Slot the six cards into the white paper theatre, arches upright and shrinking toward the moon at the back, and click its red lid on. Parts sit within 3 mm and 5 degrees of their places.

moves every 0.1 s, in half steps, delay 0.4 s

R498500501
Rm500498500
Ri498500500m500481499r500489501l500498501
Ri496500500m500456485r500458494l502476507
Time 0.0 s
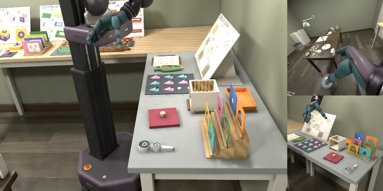C530 R458574484479564426403494522096t515488623i521606624m504606625r487607622l472604602e455477556

Ri495500500m502446462r502437467l506446496
Rm502461457r503452448l507440467
Ri498500500m502485471l504464455
Rm501496488l501491467
Rm500499494l500501488
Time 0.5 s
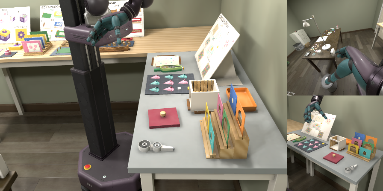C530 R458574484479564426403494522085t515488623i518605624m504570616r487574619l473587608e455478556

Rt500501500i500499500m500500496r500500495l501501494
R496498501t500512501i500489501
R496496501t500515501i500487501
R497494502t500514501i500485501
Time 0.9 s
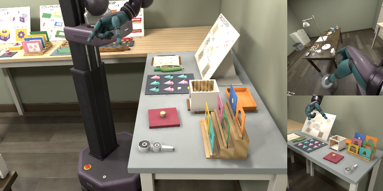C530 R458574484479564426403494522072t515488623i515605624m506543578r490540571l478538564e455478556

R498496501t500513500i500486500
Rt500513500i500487500
Rt500513500i500488500
Rt500511500i500488500
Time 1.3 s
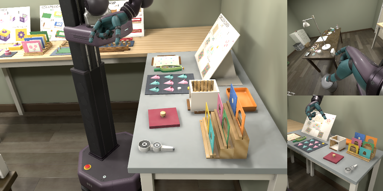C530 R458573484479564426403494522053t515501624i515593625m506544575r490540566l479539560e455477556

Rt500509500i500488500
Rt500509500i500488500
Rt500510500i500495500
R496498501t500503500
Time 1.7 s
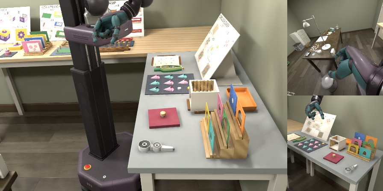C530 R458573484479564426403494522028t515516625i515576625m506544575r490540566l479539559e455477556

R494498502t501510497i502488497m500500498r500501499l500500499
Rt500503500i500498500m500500499r500501500l500501500
Rt501510497i501492497m500500499r500500499l500500499
Rt499497501i499504501m500500501r500500501l500500501
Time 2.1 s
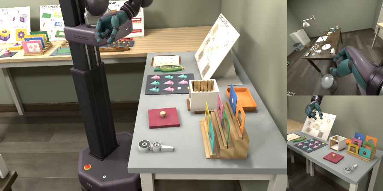C530 R458573484479564426403494522011t515528625i516564625m506544575r490540566l479539559e455477556

Rt499497501i499504501
hold
B500499500
B502492500
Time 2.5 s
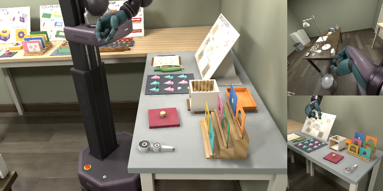C530 R458573484479564426403494522002t516534623i516558624m506544573r490540566l479539559e455477556

B506481500
B510467500
B512456499
B515446499
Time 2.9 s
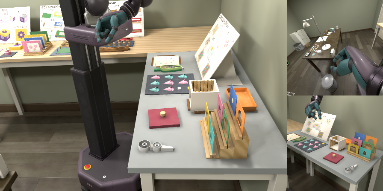C530 R458573484479564426403494522007t515531624i516562625m506544574r490540567l479539560e454477556

B517440499
B518437500
B518437500
B517440500
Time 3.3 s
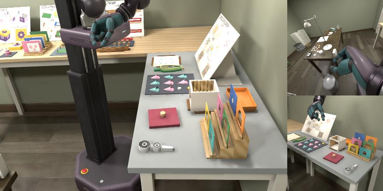C530 R454573473479563426403494522007t515531624i516562625m506544574r490540567l479539560e451477545

B515445499
B512454499
R499498506 B510465499
B507478500
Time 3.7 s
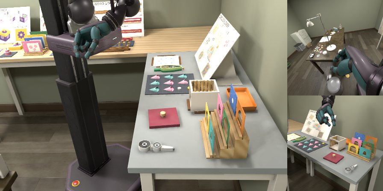C530 R443573444479564426403494522007t515531624i516562625m506544574r490540567l479539560e439477514

hold
hold
hold
hold
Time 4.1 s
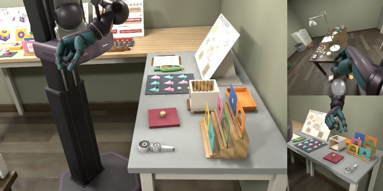C530 R436573426479564426403494523007t515531624i516562625m506544574r490540567l479539560e434477498

hold
hold
hold
hold
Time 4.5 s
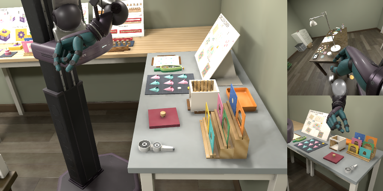C530 R437573427479563426403494523007t515531624i516562625m506544574r490540567l479539560e434477498

hold
R502500499501498502500
R511502494505490504500
R527506489512478509500
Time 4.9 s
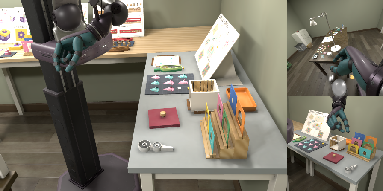C530 R437573426479564426403494523007t515531624i516562625m506544574r490540567l479539560e434477498

R546510485517466515500
R567516479521452521500
R586522477526440528500
R604526478532428536500
R622530484534418544500e523516474
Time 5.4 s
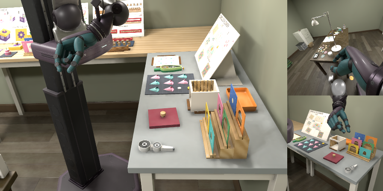C530 R438573425481565427402492518007t515531624i516562625m506544574r490540567l479539560e434477498

R638534492535410552500e526520472
R648538502532404558500e530522470
R658540515529398564500e534524472
R662542530525392569500e535526473
